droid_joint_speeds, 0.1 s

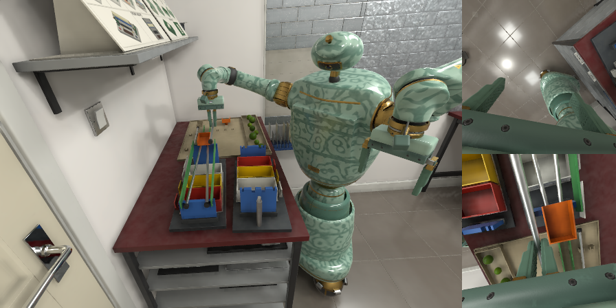R joints 138 67 -108 109 -114 120 -54, 460 -349 219, 3 3 -100, 81 -59 1, 9. L joints 12 138 8 123 160 -84 53, 383 331 250, 1 0 -100, 0 -100 0, 110. Torso joints 237. Base. Camera 936 457 592, -50 -71 -50, -80 60 -6

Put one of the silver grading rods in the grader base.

[-0.30, -0.65, 0.39, 0.17, 0.27, -0.25, 0.96, 1.00, 0.00, -0.01, -0.01, 0.00, 0.00, 0.00, 0.00, 0.00, 0.000, 0.000, 0.000, 0.00]
